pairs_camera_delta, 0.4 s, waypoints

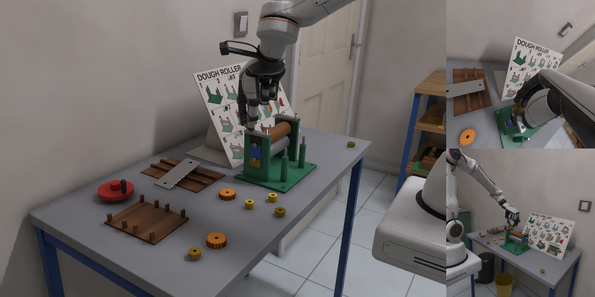R 70 -73 1035, -3 93 38, -13 -38 92, 15, tips 22 48 176, 34 85 178, 8 83 178, -14 61 79, -31 60 72. Base. Camera 496, 1 -93 -38

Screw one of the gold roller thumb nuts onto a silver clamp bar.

position x=-2 y=+3 z=+0 rotation rx=-0.5 ry=+25.5 rz=+8.9 grip=-14 thumb thumb_x=+1 thumb_y=+8 thumb_z=-2 index index_x=-1 index_y=-4 index_z=-1 middle middle_x=+0 middle_y=-3 middle_z=-1 ring ring_x=+0 ring_y=+0 ring_z=+0 little little_x=+1 little_y=-1 little_z=+1 | base forward=+0 left=+0 turn_left=+0.0
